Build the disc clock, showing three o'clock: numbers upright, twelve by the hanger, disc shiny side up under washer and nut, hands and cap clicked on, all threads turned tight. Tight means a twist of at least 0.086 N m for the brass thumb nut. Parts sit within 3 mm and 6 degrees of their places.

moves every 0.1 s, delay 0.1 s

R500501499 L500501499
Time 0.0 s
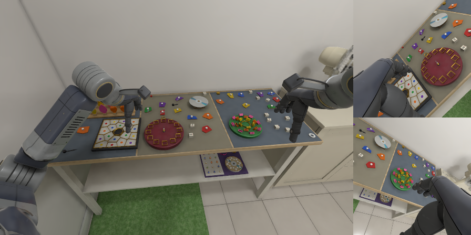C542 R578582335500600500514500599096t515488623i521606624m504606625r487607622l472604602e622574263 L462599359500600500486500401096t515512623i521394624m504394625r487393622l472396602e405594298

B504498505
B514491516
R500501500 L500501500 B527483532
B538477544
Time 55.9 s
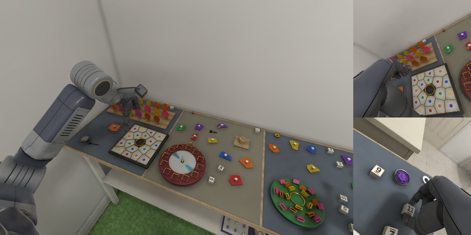C541 R655660282500600500583500445006t515532623i516562625m507544565r491541557l479540552e588629236 L460598362500600500486500401096t515512623i521394624m504394625r487393622l472396602e402595302

Rm500501498r499501499l500501499
hold
hold
R499497501i502488496r500502499
R497492503500499500500
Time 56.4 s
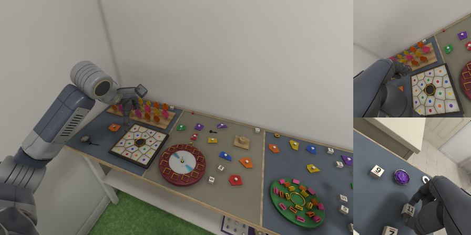C541 R655660282500600500583500445006t515532623i516562625m507545562r490542556l478541551e588629236 L460598362500600500486500401096t515512623i521394624m504394625r487393622l472396602e402595302

R489487508500497500500
R479483513500494500500
R466482521500489500500e496502498
R456483528499485500500e495503499
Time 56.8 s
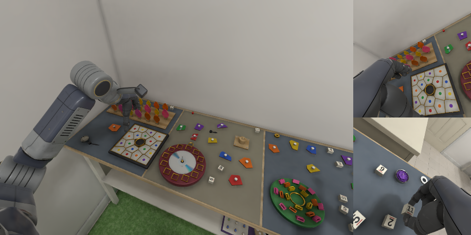C541 R649654286500600500587500451006t515532623i516562625m507545562r490543556l478541551e587629236 L459598362500600500486500401096t515512623i521394624m504394625r487393622l472396602e401595302

R450486532499484500500e493504502
R447489534500483500500e492504505
R447493534500482500500e493503506
R447496534500482501500e494502507
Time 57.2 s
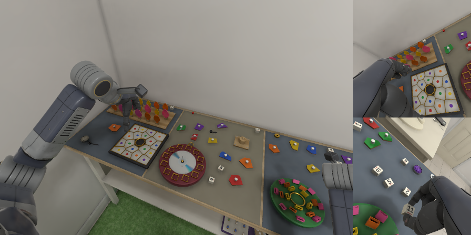C541 R627647299501600500597499474006t515532623i516562625m507545562r490543556l478541551e585631239 L460598362500600500486500401096t515512623i521394624m504394625r487393622l472396602e402595302

R446498535500482501500e496501510
R446500535500482500500e497500512
R446501535500482500500e499499514
R446501535500482501500e500497517
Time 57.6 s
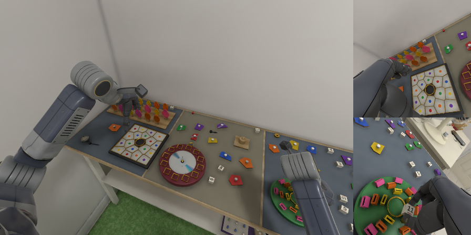C541 R604646313501600500600499501006t515532623i516562625m507545562r490543556l478541551e583631245 L460598362500600500486500401096t515512623i521394624m504394625r487393622l472396602e402595302

R446501534500482501500e499496520
R445501534500482501500e498495523
R446501535500483500500e498493525
R446501535500483500500e496492527
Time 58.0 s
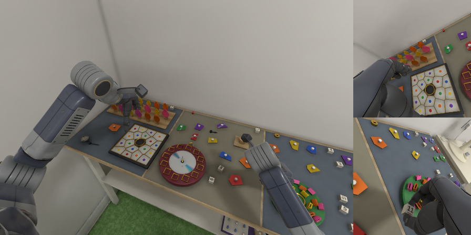C541 R580646328500600499596500528006t515532623i516562625m507545562r490543556l478541551e583629256 L460598362500600500486500401096t515512623i521394624m504394625r487393622l472396602e402595302

R446501535500482501500e494491527
R446501534500482501500e492490527
R446501534500482501500e490489527
R445502535501482501500e487488527
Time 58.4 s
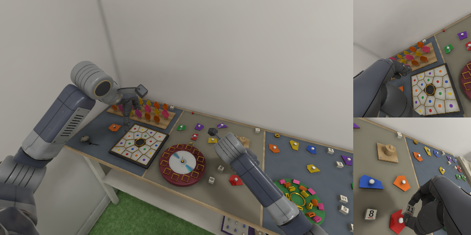C541 R557646342501600499585500552006t515532623i516562625m507545562r490543556l478541551e579623271 L460598361500600500486500401096t515512623i521394624m504394625r487393622l472396602e402595301

R446501535501482501500e485486526
R446501535500482500500e483485525
R446501535500482500500e481484524
R446502535500482501500e479484523
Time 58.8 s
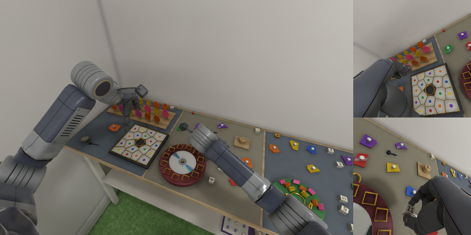C541 R533646356501600499568500573006t515532623i516562625m507545562r490543556l478541551e570616286 L460598361500600500486500401096t515512623i521394624m504394625r487393622l472396602e402595301

R447502535501482501500e478483520
R449503533501483500500e477483517
R457504529501485500500e480485513
R467507523500488500500
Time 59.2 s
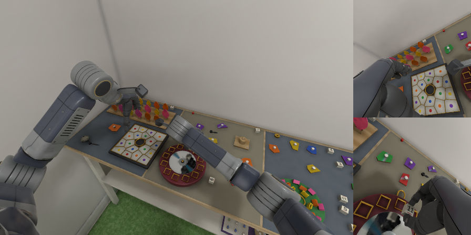C541 R510646370501600499547500588006t515532623i516562625m507545562r490543556l478541551e557607296 L460598361500600500486500401096t515512623i521394624m504394625r487393622l472396602e402595301

R480508515500493501500
R491508509501497501500
hold
hold
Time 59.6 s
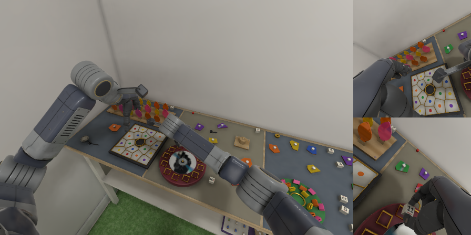C541 R503648375500600500539500592006t515532623i516562625m507545562r490543556l478541551e550603299 L460598361500600500486500401096t515512623i521394624m504394625r487393622l472396602e402595301

Rt502512497
hold
hold
hold
